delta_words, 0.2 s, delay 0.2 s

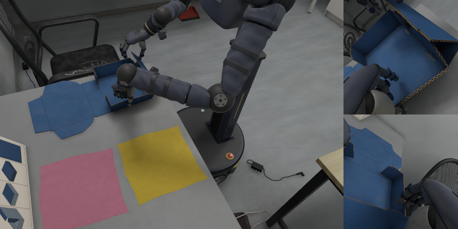R -131 732 929, -16 99 -4, -96 -16 -21, 46, tips 15 16 125, 21 77 125, 4 77 126, -12 78 121, -27 80 109. L -128 792 714, 8 99 -15, 42 -17 -89, 21, tips 10 -37 123, 15 -104 124, 6 -44 74, -10 -40 66, -22 -39 60. Base. Camera 1633, 4 77 64, 100 -6 0

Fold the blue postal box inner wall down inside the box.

R left 13 down 6 away 29 cw 3 open 1t500500500i500500500m500500500r500500500l500500500 L right 0 close 1t501500500i500500500m500500500r500500500l501500499 B500500500
